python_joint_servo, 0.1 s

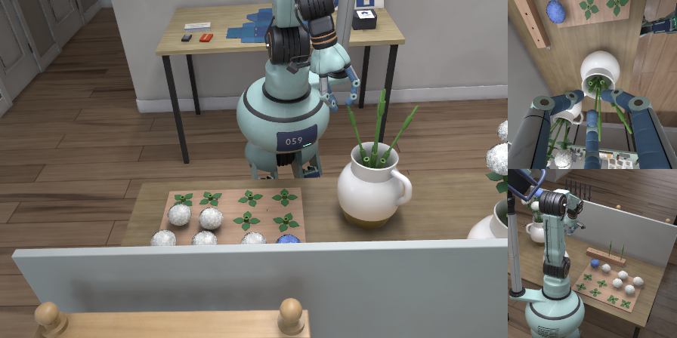R joints 8 -15 130 19 48 -147, 330 8 382, 22 19 -96, -60 80 2, 31, tips 0 -23 147, 20 12 147, -21 11 147. Torso joints 285. Base. Camera 1179 -424 930, -76 18 -63, 28 96 -6
arm.servo_j([0.147, -0.254, 2.268, 0.323, 0.833, -2.558])
arm.gripper.move(0.031)
arm.move_thumb(0.000, -0.023, 0.147)
arm.move_index(0.020, 0.012, 0.147)
arm.move_middle(-0.021, 0.011, 0.147)
torso.move(0.285)
base.move(0.000, 0.000, 0.000)

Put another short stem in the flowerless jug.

arm.servo_j([0.222, -0.118, 2.179, 0.308, 0.827, -2.629])
arm.move_index(0.020, 0.012, 0.146)
